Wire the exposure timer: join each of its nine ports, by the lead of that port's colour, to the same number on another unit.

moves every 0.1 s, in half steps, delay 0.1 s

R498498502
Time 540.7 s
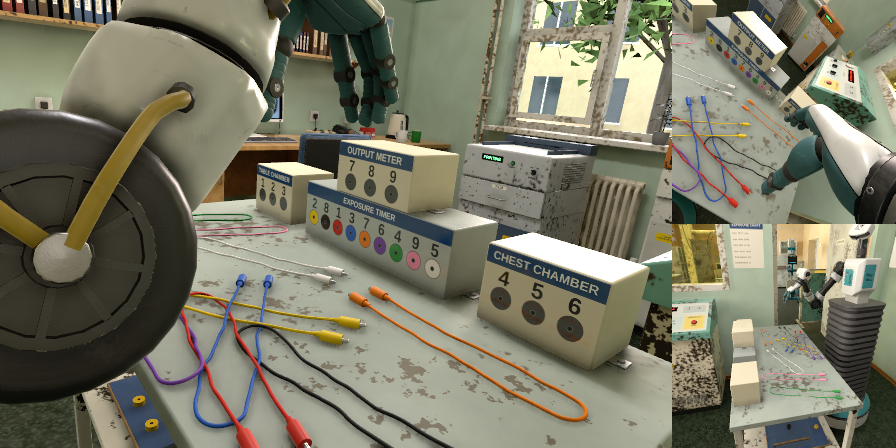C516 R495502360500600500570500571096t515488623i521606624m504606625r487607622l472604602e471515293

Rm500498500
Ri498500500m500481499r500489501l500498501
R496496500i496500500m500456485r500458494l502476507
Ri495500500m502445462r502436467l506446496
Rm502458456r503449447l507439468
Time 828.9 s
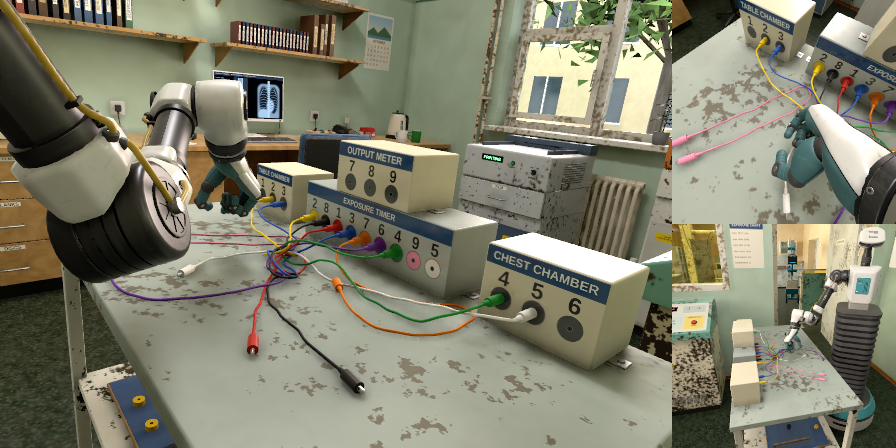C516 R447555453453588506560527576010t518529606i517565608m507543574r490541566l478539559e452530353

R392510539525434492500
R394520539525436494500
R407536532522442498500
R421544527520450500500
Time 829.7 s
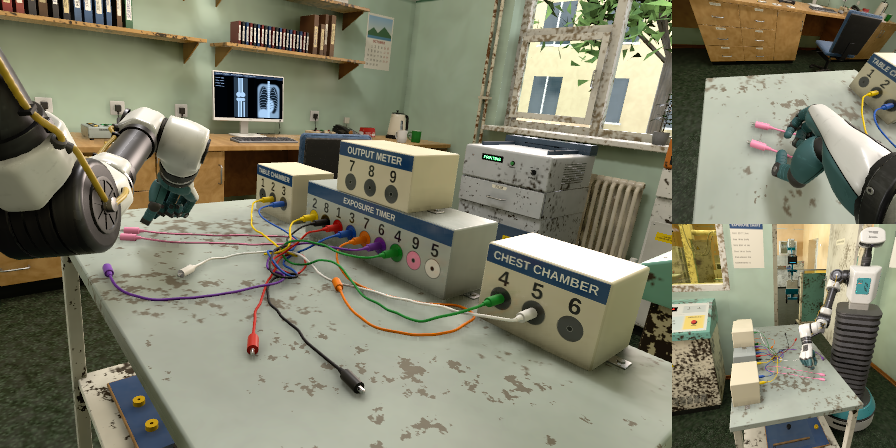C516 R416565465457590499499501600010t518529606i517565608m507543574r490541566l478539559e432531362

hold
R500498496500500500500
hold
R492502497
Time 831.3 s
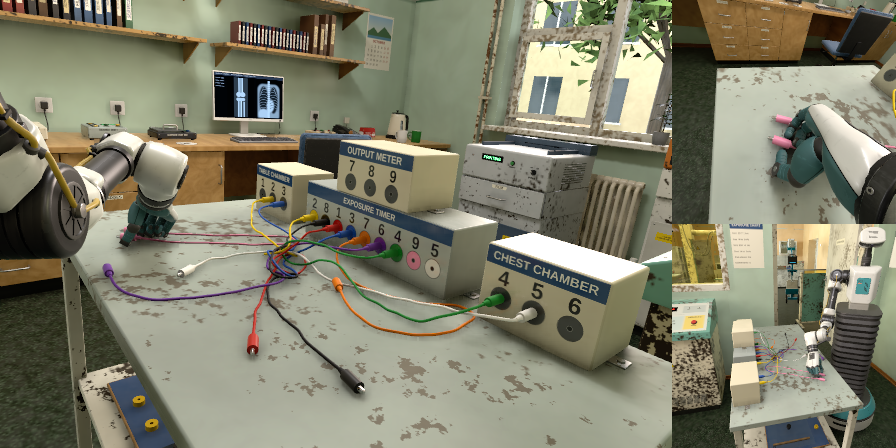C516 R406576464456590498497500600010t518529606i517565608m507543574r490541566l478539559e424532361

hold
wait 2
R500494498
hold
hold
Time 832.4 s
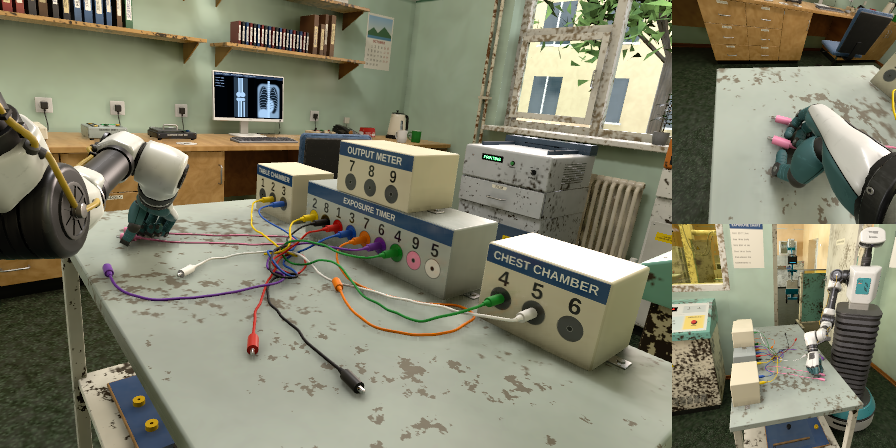C516 R406576464456590498497500600010t518529606i517565608m507543574r490541566l478539559e425532361

Ri501495500
Ri500495500
Ri500497500
Rt500501498i500496498
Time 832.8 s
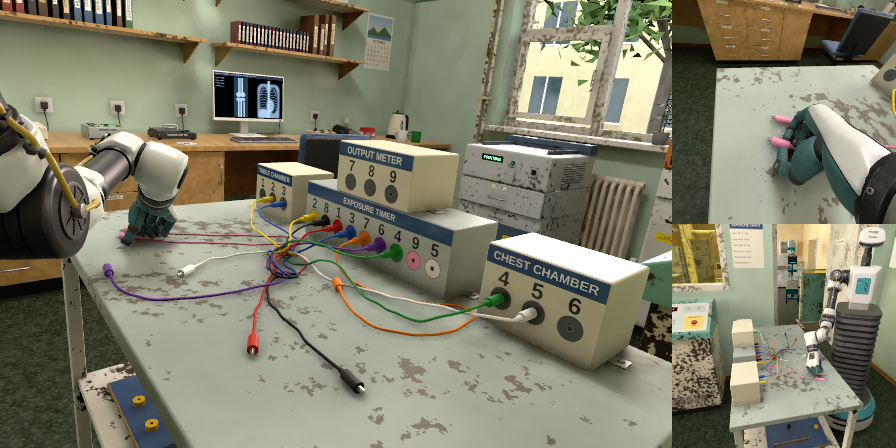C516 R406576464456590498497500600003t518534607i518560608m507543574r490541566l478539559e424532361

Rt502511493i503488492m500500497r500500498l501500498
Rt503520487i505481486r500500497
Rt503522486i504480485m500500497l501500497
Rt503524485i503478484m500500497r500500497
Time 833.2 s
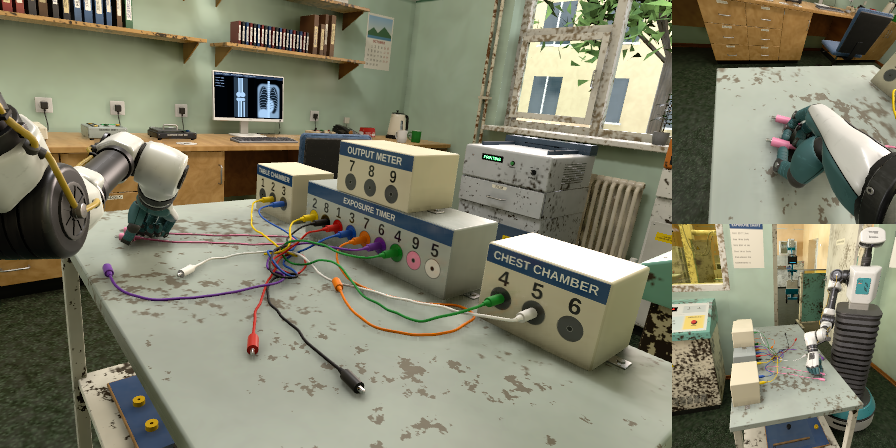C516 R406576464456590498497500600001t518534605i521558607m507543572r490541564l479539558e424532361

Ri505478485m500500497r500500497l500500498
Rm500500497l500500498
Rm500500497r500500497l500501498
hold
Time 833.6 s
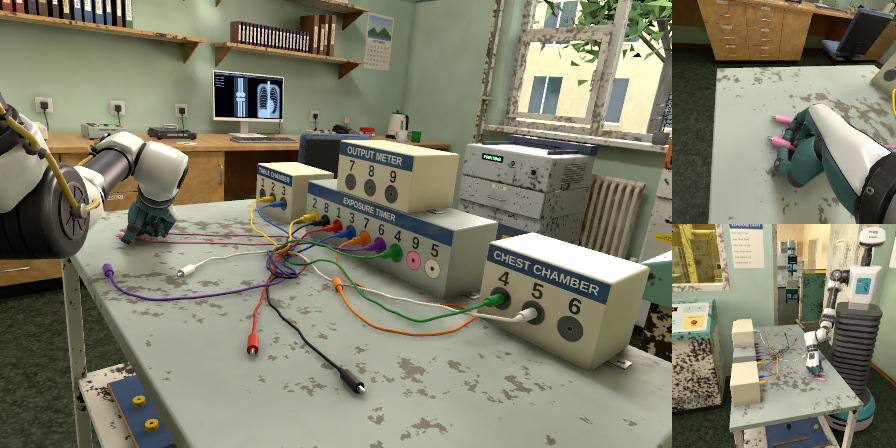C516 R406576464456590498497500600000t518535606i518557608m507543568r490540561l479539555e424532361

Ri506478483m500500497r500501497l500501498
R498492498
R500472496
R508450495498504502500m500501498r499501498l500501498
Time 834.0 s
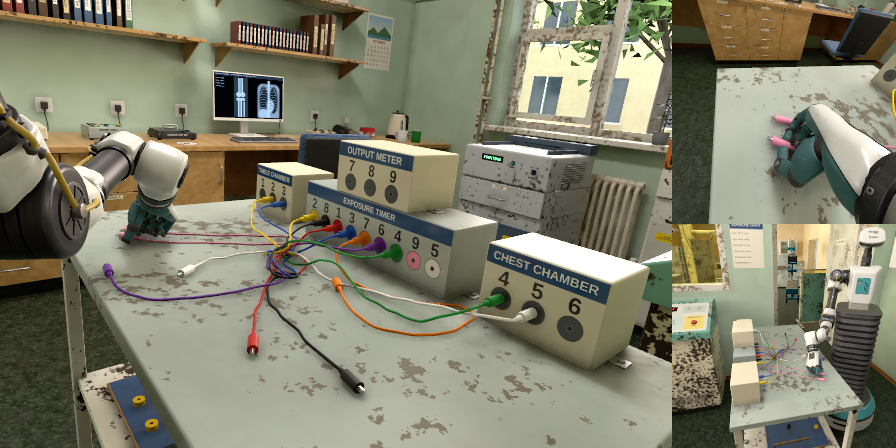C516 R406575464456590498497500600000t518535606i518557608m507543565r491541558l479541553e424532361

R541444487490516503500
R576452478479530506500
R605464471473542508500
R619470466471550508500
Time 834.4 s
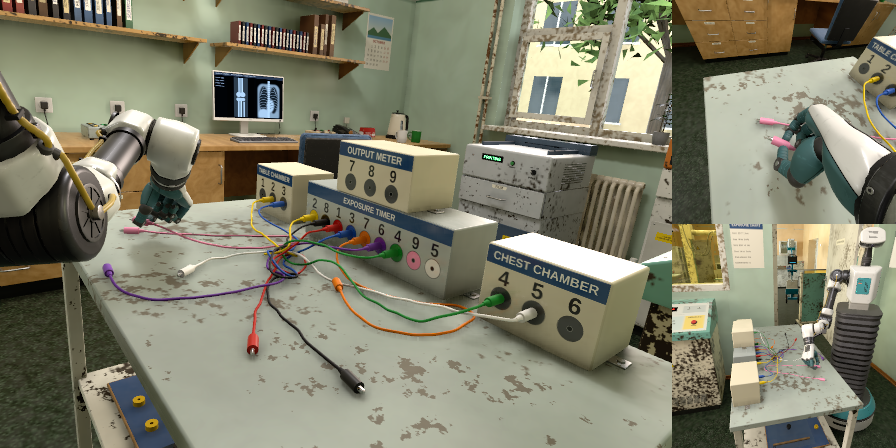C516 R416566461453588497511509599001t518535606i518557608m507544563r490542556l478542551e430532359

R622474462473554506500
R622472460476558504500
R620470458478560502500
R620470456480564500500
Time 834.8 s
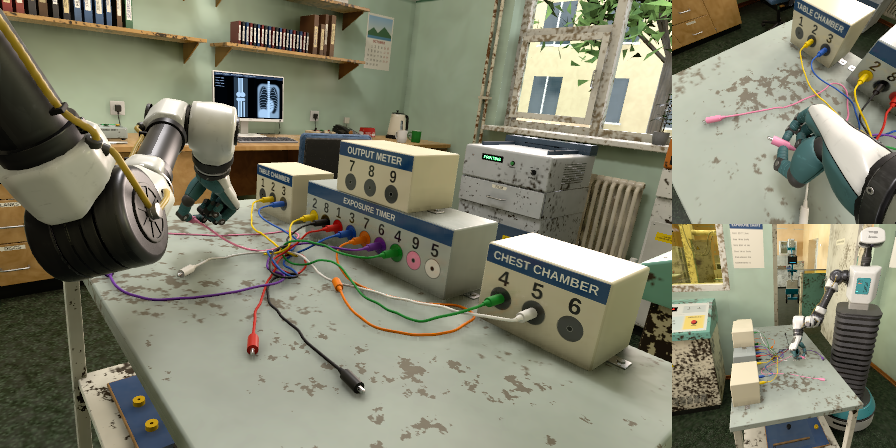C516 R441561454449586500546527585001t518535606i518557608m507544563r490542556l478542551e446532355

R616470456482566500500
R616470456484568501500
R608476455486568503500
R604482453488568503500
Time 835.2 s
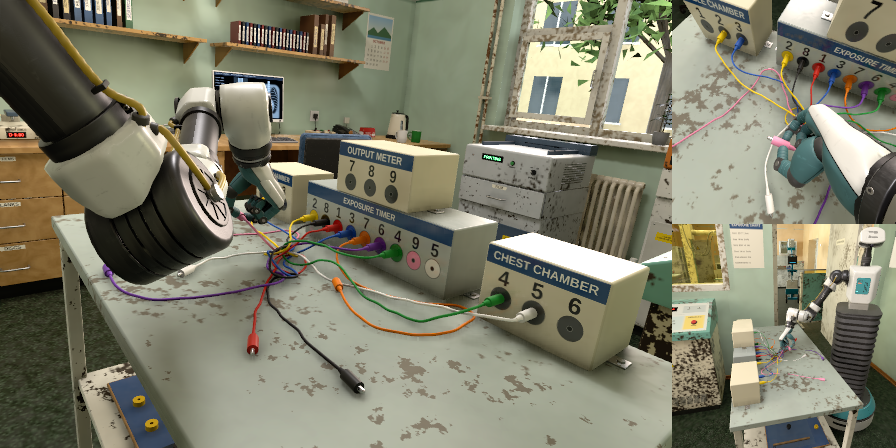C516 R464556446451586513577536553001t518535606i518557608m507544563r490542556l478542551e463527348

R596490452490570503500
R594492454492570503500
R588496455494570503500
R588496455494570501500
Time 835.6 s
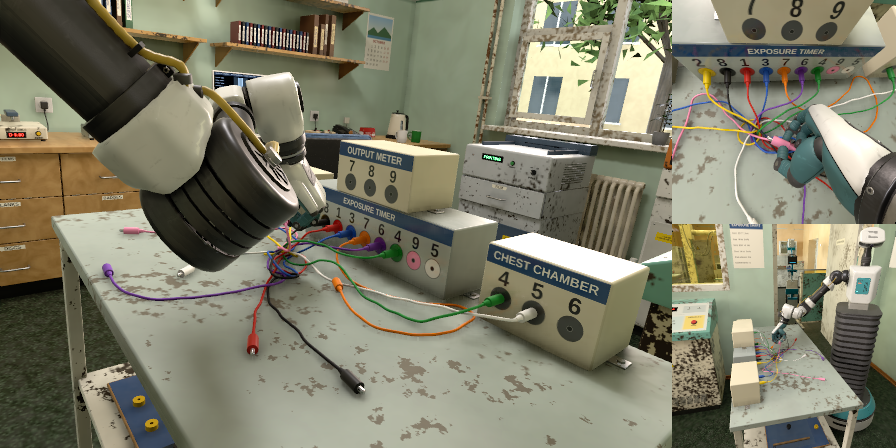C516 R484554438459586529591540509001t518535606i518557608m507544563r490542556l478542551e477519341

R586498455496572500500
R586498455500574500500
R582500457504572500500
R580500461506572499500
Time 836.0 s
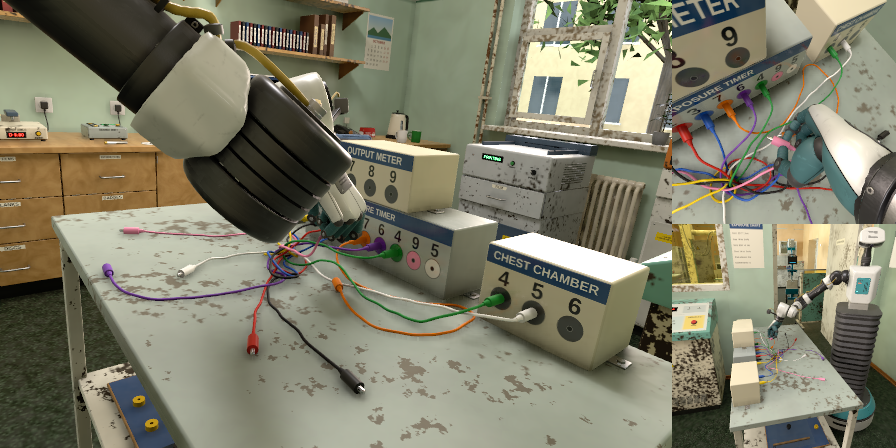C516 R503554429477587545584541463001t518535606i518557608m507544563r490542556l478542551e487511337

R579510467508570499500
R580522477510566499500
R575540496508548499500
R563552517504526498500
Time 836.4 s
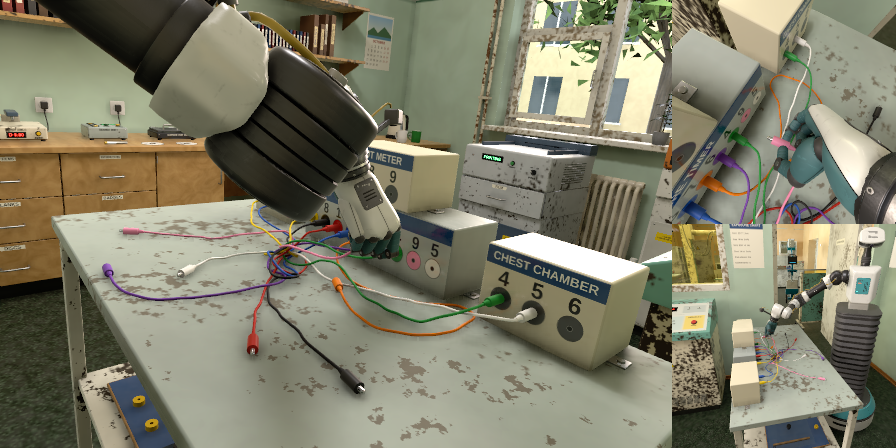C516 R520558424501584555559544432001t518535606i518557608m507544563r490542556l478542551e491506335

R544550526t502523485i505477482m500501499r500501500
R526538524
R511516513
R502504504
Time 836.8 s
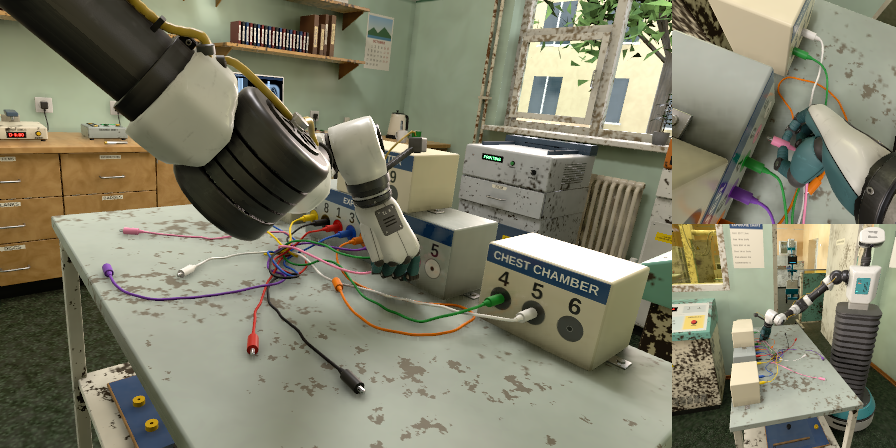C516 R529567429505583555554544429001t518535606i519557608m507545562r490542556l478542551e483513344

hold
R498496498
hold
R500496500
R504496502
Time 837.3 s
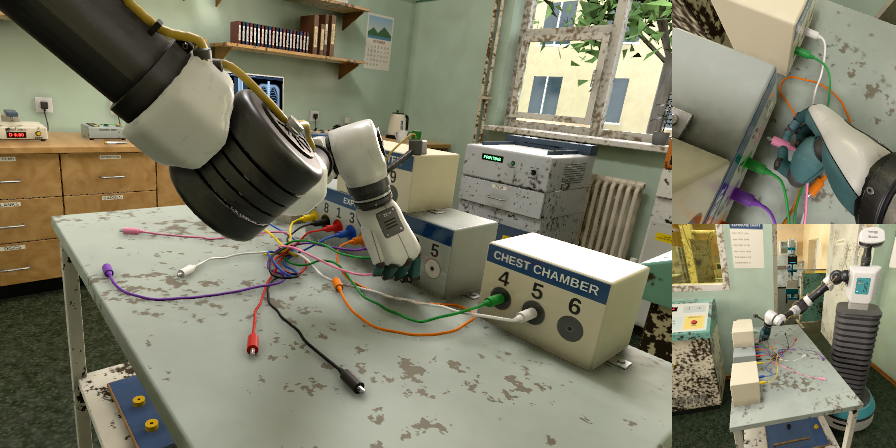C516 R529568429505583555555544429001t518535606i519557608m507545562r490543556l478542551e481514345

R506494504
R508494505
R508494505
R508496505
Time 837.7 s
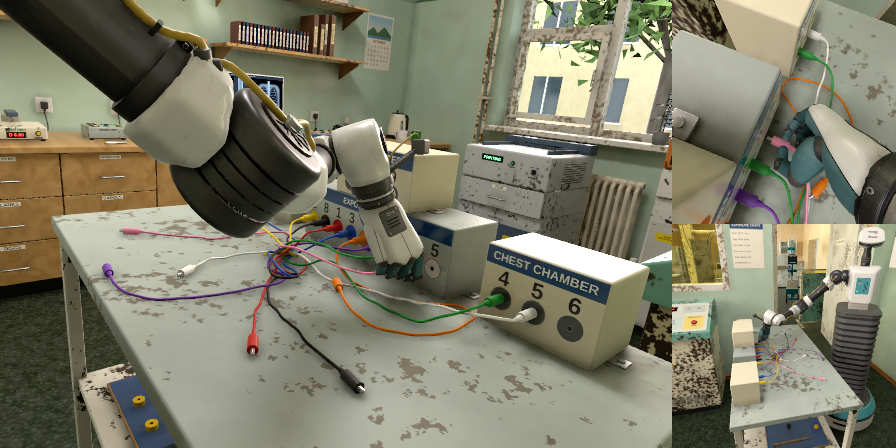C516 R531567430505583555555544429001t518535606i519557608m507545562r490543556l478542551e481513347

R506494504
R502492502
R502490500
R502488500
